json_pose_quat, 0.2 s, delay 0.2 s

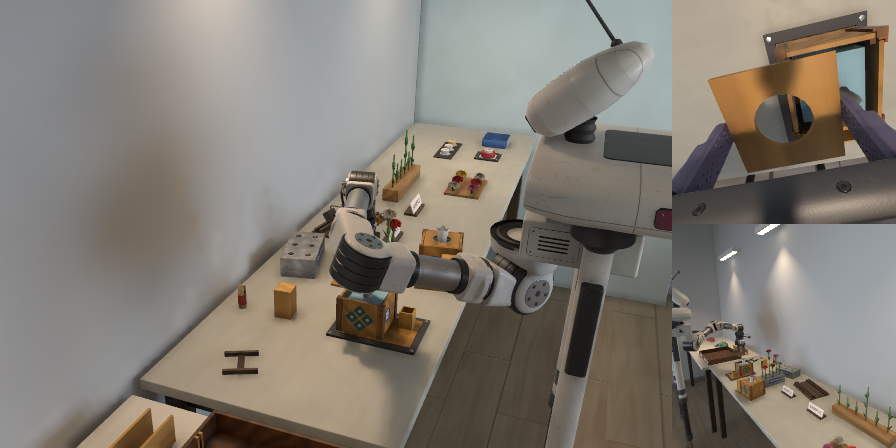R 612 -109 975, 2 0 -100, 1 -100 0, 99. Base. Camera 158 1266 1742, 32 -86 -40, -93 -35 2
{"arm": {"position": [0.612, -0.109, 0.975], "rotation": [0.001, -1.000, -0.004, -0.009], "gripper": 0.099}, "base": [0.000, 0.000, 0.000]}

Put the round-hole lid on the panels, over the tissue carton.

{"arm": {"position": [0.601, -0.119, 0.960], "rotation": [0.000, -1.000, 0.004, -0.008], "gripper": 0.089}}
